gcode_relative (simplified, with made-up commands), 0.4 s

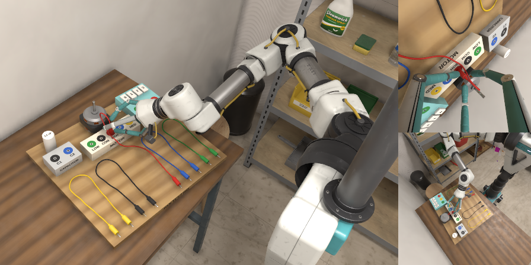R 647 -89 911, 70 20 -68, 65 21 73, 30, tips 0 -19 199, 19 12 200, -20 12 201. Camera 64 488 1807, 30 -60 -74, -81 -57 13

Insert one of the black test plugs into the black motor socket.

G91 G1 X-20.5 Y5.9 Z33.6 A-0.4 B6.4 C-1.6 S25.1
M100 (index) -2.9 -1.9 0.0
M100 (middle) 4.2 -3.1 -1.5
